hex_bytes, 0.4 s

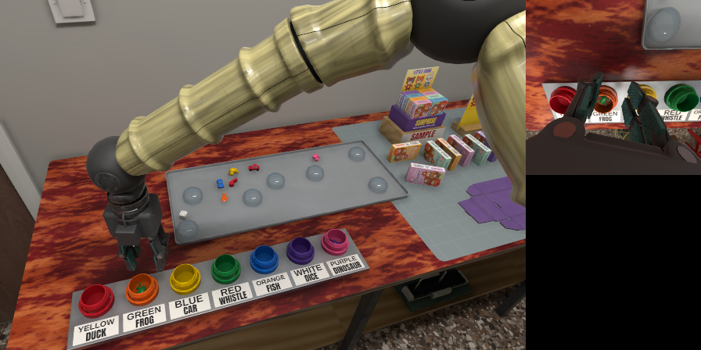R -207 570 403, 0 100 0, 100 0 -1, 43. Camera 647, 2 66 75, 100 -3 0

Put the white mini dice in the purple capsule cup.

C558E27EB7F980C959A22
